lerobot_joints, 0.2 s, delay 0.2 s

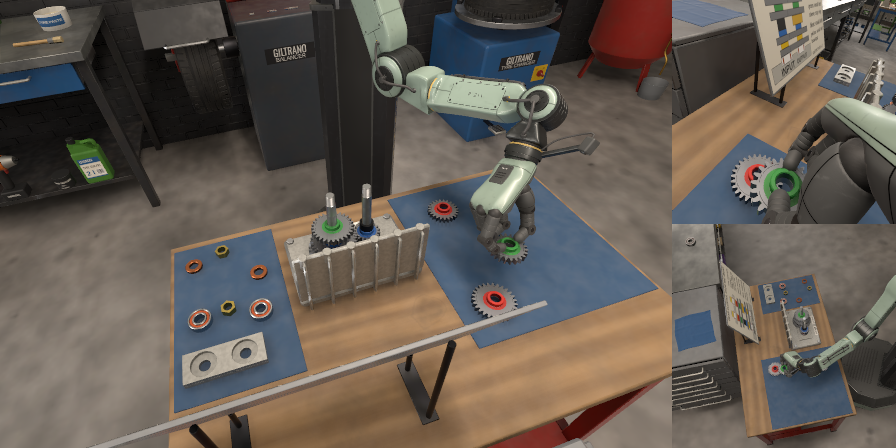R joints -56 22 79 -41 -89 110, 541 421 102, 30 28 -91, 64 -77 -2, 14, tips 23 33 129, 24 77 131, 8 54 76, -13 51 67. Torso joints 708. Base. Camera 1082 242 666, -68 -20 -70, -23 97 -6
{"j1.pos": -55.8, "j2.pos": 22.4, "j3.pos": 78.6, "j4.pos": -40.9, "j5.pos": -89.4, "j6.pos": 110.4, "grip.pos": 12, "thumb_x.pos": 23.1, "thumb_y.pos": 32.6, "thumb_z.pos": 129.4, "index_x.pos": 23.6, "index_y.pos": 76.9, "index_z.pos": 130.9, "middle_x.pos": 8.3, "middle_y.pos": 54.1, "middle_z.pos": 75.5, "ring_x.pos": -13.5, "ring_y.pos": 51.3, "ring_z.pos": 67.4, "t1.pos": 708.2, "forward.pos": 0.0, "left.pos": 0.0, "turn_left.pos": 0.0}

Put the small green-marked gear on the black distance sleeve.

{"j1.pos": -52.0, "j2.pos": 15.4, "j3.pos": 97.9, "j4.pos": -42.1, "j5.pos": -99.3, "j6.pos": 102.1, "grip.pos": 0, "thumb_x.pos": 23.6, "thumb_y.pos": 45.2, "thumb_z.pos": 123.5, "index_x.pos": 26.5, "index_y.pos": 61.7, "index_z.pos": 123.3, "middle_x.pos": 8.3, "middle_y.pos": 53.3, "middle_z.pos": 76.2, "ring_x.pos": -13.5, "ring_y.pos": 51.3, "ring_z.pos": 67.4, "t1.pos": 708.3, "forward.pos": 0.0, "left.pos": 0.0, "turn_left.pos": 0.0}
